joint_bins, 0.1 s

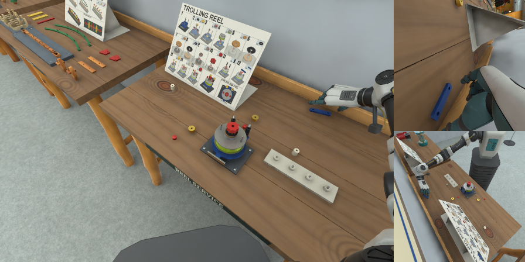R joints 31 57 62 85 -66 -100, 529 -615 892, 49 -29 -82, 51 86 0, 64, tips 15 -7 125, 15 100 125, 6 43 74, -10 40 66, -21 39 60. Torso joints 321. Base. Camera 94 -20 1413, 60 -11 -79, -18 -98 1

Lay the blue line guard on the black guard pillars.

127 126 126 128 130 125 169 128 128 128 128 128 128 128 128 128 128 128 128 128 128 128 128 128 128 128
